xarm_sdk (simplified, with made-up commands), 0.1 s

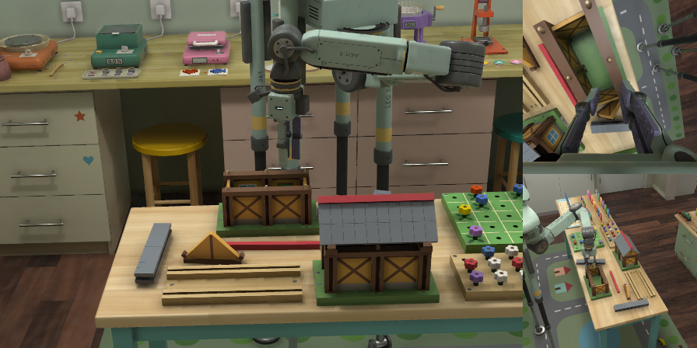R 433 -288 153, 0 0 -100, -72 69 0, 34. Base. Camera 1911 -908 831, -85 32 -41, 37 93 -3
arm.set_servo_cartesian([433.2, -288.5, 152.8, 179.9, -0.3, -133.7])
arm.set_gripper_position(243)
base.move(0.0, 0.0, 0.0)

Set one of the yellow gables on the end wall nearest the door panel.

arm.set_servo_cartesian([446.8, -272.7, 152.8, 179.9, -0.3, -143.2])
base.move(-0.1, -0.1, 0.0)
